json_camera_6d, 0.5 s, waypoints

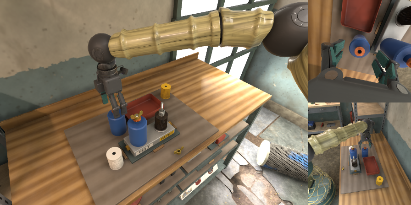R -154 15 654, -1 76 65, 60 52 -61, 87. Camera 593, 1 -76 -65
{"arm": {"position": [-0.154, 0.015, 0.654], "rotation": [0.802, -0.378, 0.462, 0.597, 0.523, -0.609], "gripper": 0.087}}

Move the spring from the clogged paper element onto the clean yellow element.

{"arm": {"position": [-0.073, -0.037, 0.609], "rotation": [0.805, -0.374, 0.461, 0.593, 0.523, -0.612], "gripper": 0.048}}
